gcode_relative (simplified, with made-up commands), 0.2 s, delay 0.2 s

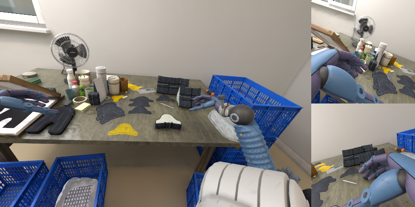R 329 -693 164, 85 19 -48, 30 -94 15, 75, tips 15 -4 146, 23 86 142, 6 87 142, -10 86 137. L 606 -127 253, 0 -88 -48, -100 4 -7, 75, tips 15 4 146, 23 -85 142, 6 -87 142, -10 -86 137. Camera 111 -73 515, 53 -68 -51, -75 -66 10

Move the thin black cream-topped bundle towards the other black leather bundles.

T1 G91 G1 X-8.1 Y16.2 Z-29.2 A-0.9 B-0.5 C0.0 S65.9
T1 M100 (thumb) -0.3 4.7 2.8
T1 M100 (index) 0.0 -5.0 -1.0
T1 M100 (middle) 0.0 -2.1 -1.0
T2 G91 G1 X-12.3 Y-41.8 Z-14.1 A-1.7 B0.1 C-3.0 S61.4
T2 M100 (thumb) -0.2 -10.6 3.5
T2 M100 (index) -1.0 8.1 -1.0
T2 M100 (middle) 0.0 3.2 -1.0
